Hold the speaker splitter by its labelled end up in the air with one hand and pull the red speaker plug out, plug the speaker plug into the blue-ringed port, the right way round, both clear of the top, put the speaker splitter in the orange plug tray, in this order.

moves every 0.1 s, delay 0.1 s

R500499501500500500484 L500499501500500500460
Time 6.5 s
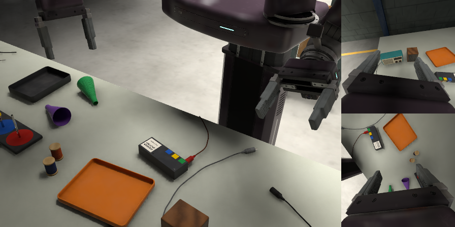C537 R442590439514595472419495442094e471487488 L553595377444540427431526567094e592505402

R505504501 L498502504501501499460
R511513499499499499500 L494507507504503497460
R519524497498498498500 L489512512507504494482
R527533495497497496500 L485517516510506492500
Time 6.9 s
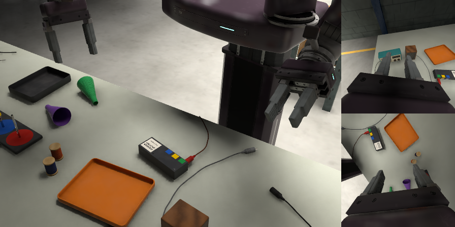C537 R446594438515595471419495441078e471488487 L551597378444544430433526570036e590505402

R531538494497497496500 L483520518511507491500
R533540494497497496500 L482521519512508490500
R533540495497497496500 L482521520512508490500
R533539495496497496500 L483521520512508491500
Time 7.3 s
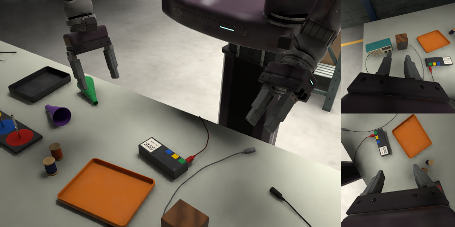C537 R459611435522593469422498437078e469496479 L544606386444563445445522581036e579503400

R533539495496497496500 L483520520512508491500
R532539495496497496500 L483519519512508490500
R532539495496497496500 L483520520512508490500
R532539494496497496500 L483520520512507491500
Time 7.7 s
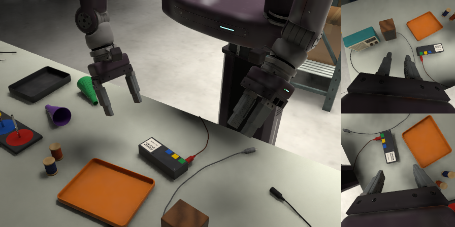C537 R473629432529590466425499434078e470510471 L537615394449578464458513590036e565502400

R529534495497497497500 L486517518511506492500
R522526497498498498500 L489512514508505494500
R513515499498499498500 L494506509505504496500
R506505500
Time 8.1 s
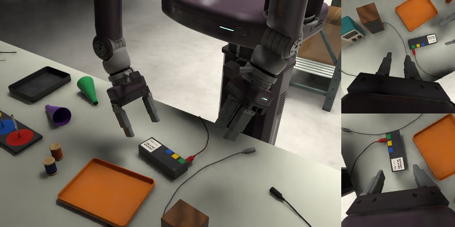C537 R483642429534587465428500431078e473524466 L531622400456587480466505594036e553503401

R501500500
hold
hold
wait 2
R501499502 L500499502
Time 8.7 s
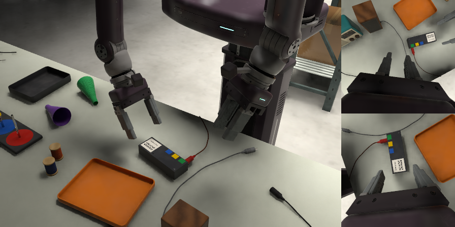C537 R484643429535587464428500431078e473526465 L531622400456588481467504594036e552503401

hold
hold
R500500501500500500492
R502508498
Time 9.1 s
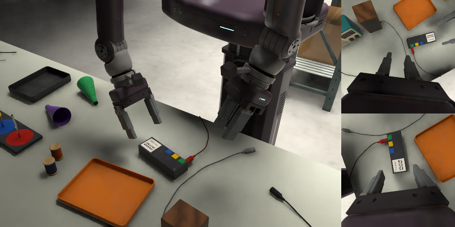C537 R484643429535587464428500431078e473526465 L531622401456588481467504594036e551503401

R504518495
R506524493
R506524493
R505518495
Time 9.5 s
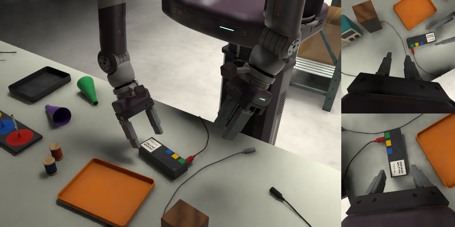C537 R486651427535587464428501431070e474533463 L531622401456588481467504594036e551503401

R503511498
hold
hold
L500499501
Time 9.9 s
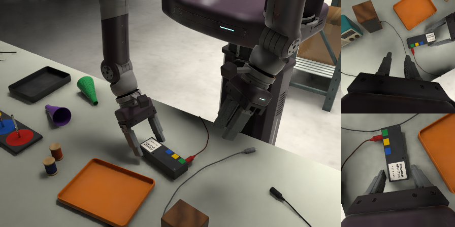C537 R487656425535587464428500431070e475539461 L531622401456588481467504594036e551503401

R500500500500500501460
R500500500500500501460
R501499501500500500460
R500499501500500500490
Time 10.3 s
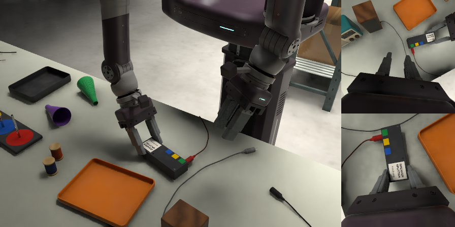C537 R487656425534587464428500431049e475539461 L531622401456588481467504594036e551503401

R500499501499500500490
R500499501499500500490
hold
R500499501500500500500
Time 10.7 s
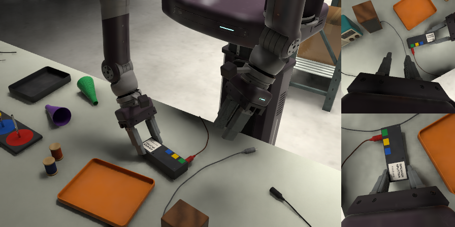C537 R487656425534587464428499431049e475539461 L531622401456588481467504594036e551503401

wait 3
R501491501 L499502501
R502483500500502500500 L498504500
R510478497500507499500 L497506499
R520476495500512498500 L496508499
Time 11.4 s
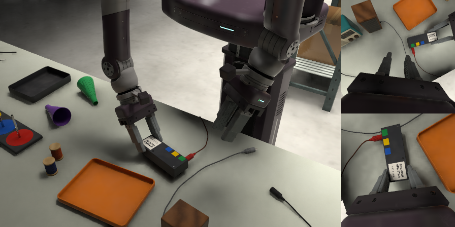C537 R487652425533587463427499432049e476535462 L530623400456588481468504594036e551504401

R525476493499515497500 L496509499
R526477492499516497500 L496508499499500500500
R526478492499516497500 L497506500
R525479493500515497500 L497504500
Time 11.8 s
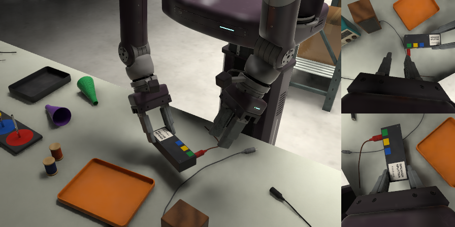C537 R497642422527586456414501449049e487526463 L528627399456588481468504594036e548508399

R521482494499512498500
R515487496499509499500
R508493499 L500499501
R502497501500501499500
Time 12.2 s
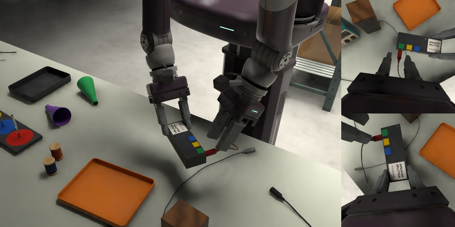C537 R506635418520585451406503467049e497520466 L528629399456588481467504594036e547510399

hold
hold
hold
L499505501
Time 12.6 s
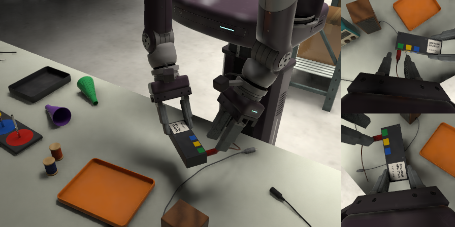C537 R506635418521585451406504468049e498520466 L527629399456588481467504594036e547510399

L496512500501500500500
L495516499
L495515499501500500500
L497511500
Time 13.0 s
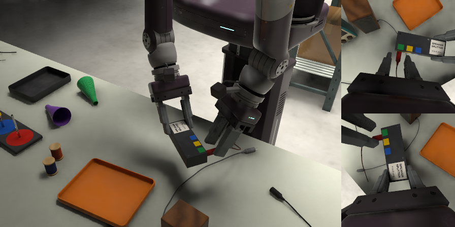C537 R506635418521585451406504467049e498520466 L526634398456588482467503595036e545514397

L499506501
L500502502
hold
hold
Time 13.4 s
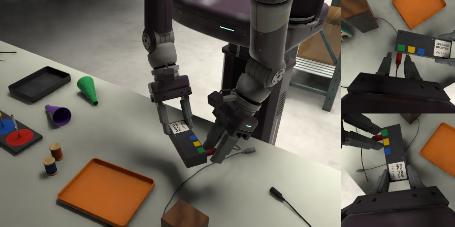C537 R506635418521585451406504467049e498520466 L525637398456588482467503595036e543518396

L500499501500500500464
hold
hold
L500499501
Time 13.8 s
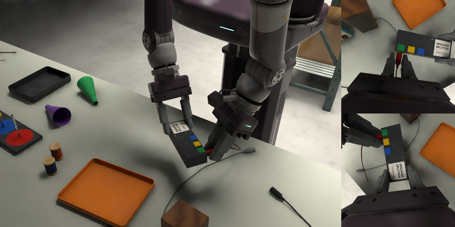C537 R506635418521585451406504467049e498520466 L525637398456588483468503595013e543518396

hold
hold
L503499502
L507499503
L510499505
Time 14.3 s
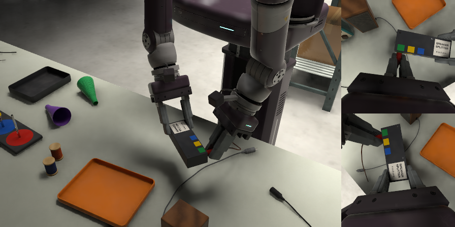C537 R506635418521585451406504466049e498520466 L526637398456588483468503595012e544518396

L513499506
L514498506
L511498507
L504499511
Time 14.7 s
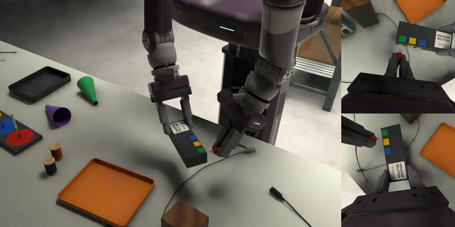C537 R506635418521585451406504467049e498520466 L531637400456588482467503595012e548519394

L497500515
L490500520
L486500522
L486499518500500501500
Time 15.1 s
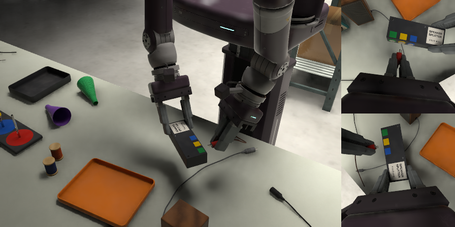C537 R506635418521585451406504467049e498520466 L529637407457588482467503594012e544520396

L490499512
L496500507
hold
hold
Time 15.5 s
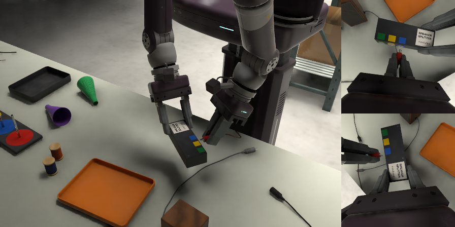C537 R506635419521585451406504467049e498520466 L525637411456588483467502594012e536521401

hold
L499499501
L497499500500500499500
L494499499501500498500
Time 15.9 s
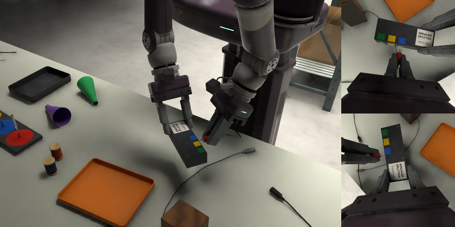C537 R506635418521585451406504467049e498520466 L525637411456588483467502595012e536522401

L491499498
L489499498500501499500
L488499497
L489499497499502501500
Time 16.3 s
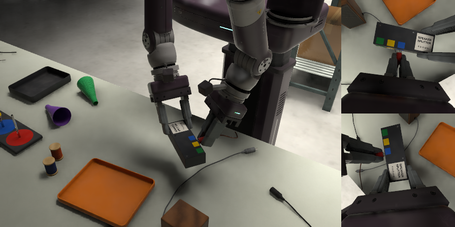C537 R505635418519585451405504469049e498520466 L522638410459590484468502595012e533519404

L492499497
L495499498499502502500
L495499498500502501500
hold
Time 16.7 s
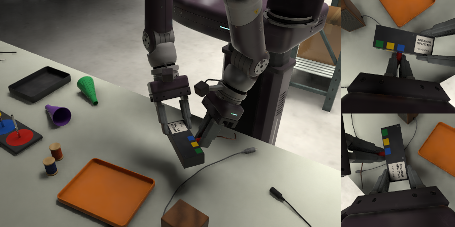C537 R505635418519585451405504470049e498519467 L520638409458589484470502595012e532519404

L495499499
L495499499
R505499502
hold
L500499501500500500500
L501499501499499501500
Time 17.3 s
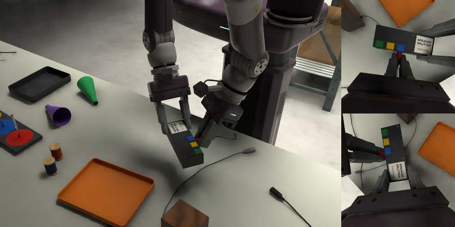C537 R505635418519585451405504470049e498519467 L520637409458590485470502595012e532518404

L501499501499499503500
L502499501499499503500
L503499502499499502500
hold
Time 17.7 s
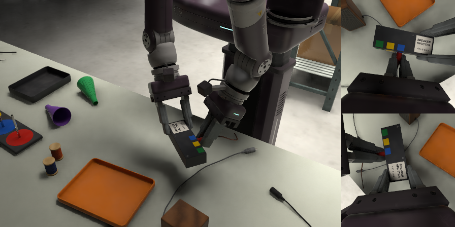C537 R506635418520585451405504468049e498519466 L521637409456588484468502595012e533520403

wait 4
L501499501
hold
hold
L501499501500500500516
hold
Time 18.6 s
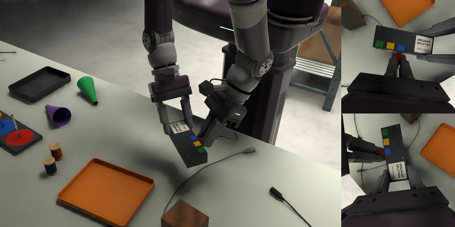C537 R506635418521585451406504467049e498520466 L521637410456588483468502595012e533520403

hold
hold
L502496503
L506490504
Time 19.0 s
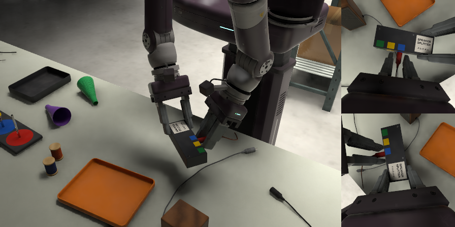C537 R506635418521585451406504467049e498520466 L522637410456588483468502595028e534520403

R496499499 L508487504
R488501496499498500500 L508488504
R477503492500496500500 L508489502
R466504488500495501500 L509489500
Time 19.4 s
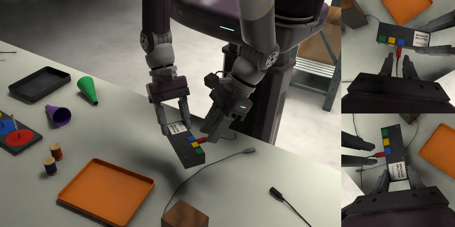C537 R504635418521585451406504466049e496520465 L525633411456588483468502595028e537516403

R460505486500495501500 L513488497
R459505485500495501500 L517487493
R459504485500495501500 L519488492
R460504486500494502500 L518489492
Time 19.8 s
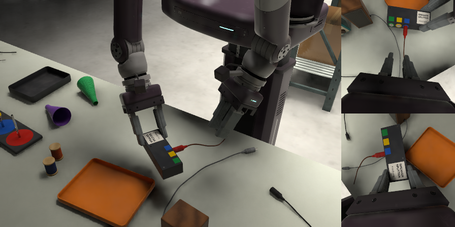C537 R488638412525585454409504458049e483524461 L530628409456588483468502595028e546511400

R459505486500494502500 L515490493
R459505485500495502500 L512492495
R461506486500495501500 L508494497
R465509488500495501500 L504497499
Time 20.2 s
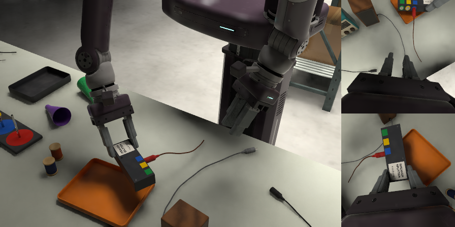C537 R470641405527586458413503450049e471530458 L536624406456588484468502595028e557506398

R471511491500496501500
R480510493
R488506496499499501500
hold
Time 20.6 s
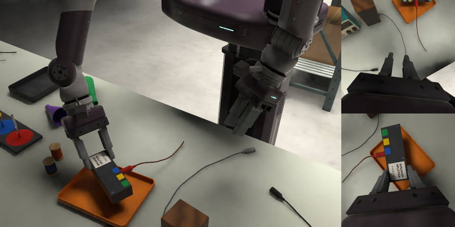C537 R457645401529587460416503445049e464539457 L537623405456588484468502595028e558505398

hold
hold
hold
hold
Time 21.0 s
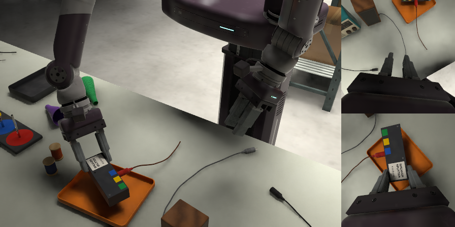C537 R456646400528587460416502445049e463540457 L537623405456588484468502595028e558505398

L499499501
hold
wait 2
R500504501
R500510501
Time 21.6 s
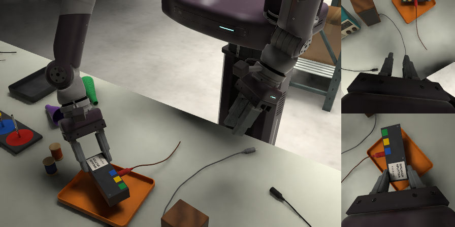C537 R456646400528587460416502445049e463540457 L537623405456588484468502595028e558505398

R499514502
R499513502
R499511502499500500500
R500508501
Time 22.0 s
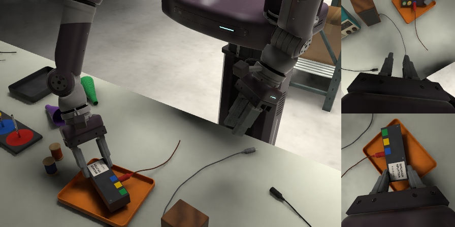C537 R456652400529587460417502445049e463546457 L537623405456588484468502595028e558505398

R500504501
R500502501500500500515
hold
hold
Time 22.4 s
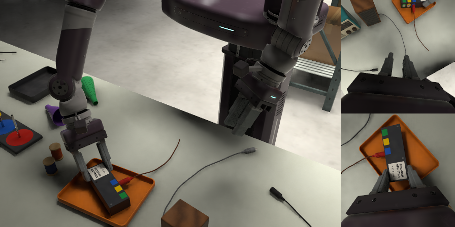C537 R456654400529587460417502445061e463549457 L537623405456588484468502595028e558505398

hold
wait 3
R499491503
R497482506
R497475511 L500499501
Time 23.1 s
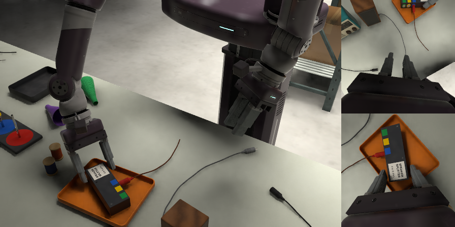C537 R455653401529587460417502445064e463547457 L537623405456588484468502595028e558505398

R499471515
R501468519
R503469521
R503474518
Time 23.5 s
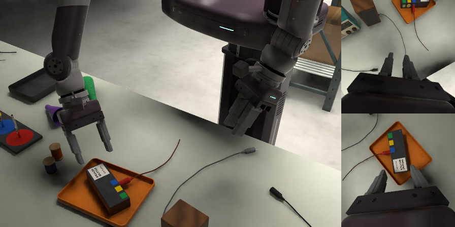C537 R455642406528587459416501445064e462534461 L537623405456588484468502595028e558505398

R503482513
R502490508
hold
R501499501
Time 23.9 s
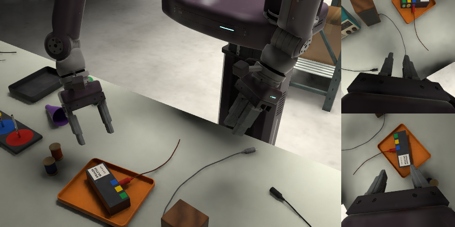C537 R455634412528587459416501445064e462525464 L537623405456588484468502595028e558505398

hold
hold
hold
hold
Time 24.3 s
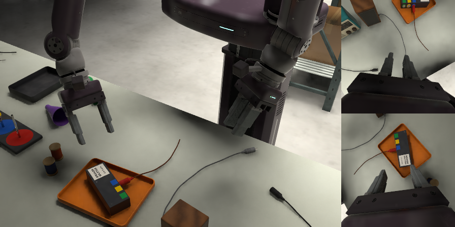C537 R456634412529587460417502445064e462525464 L537623405456588484468502595028e558505398

hold
hold
hold
hold
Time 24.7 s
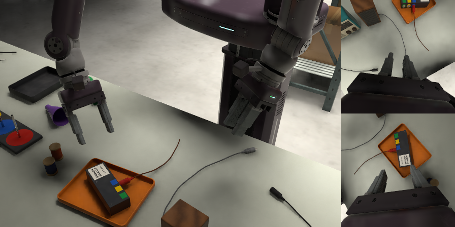C537 R456634412529587460417502445064e462525464 L537623405456588484468502595028e558505398

hold
hold
hold
hold
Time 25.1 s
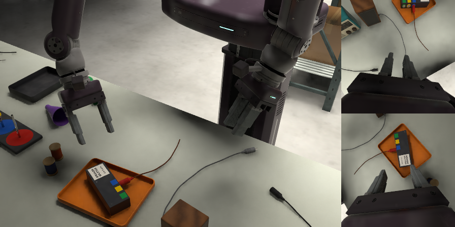C537 R456634412529587460417502445064e462525464 L537623405456588484468502595028e558505398

done
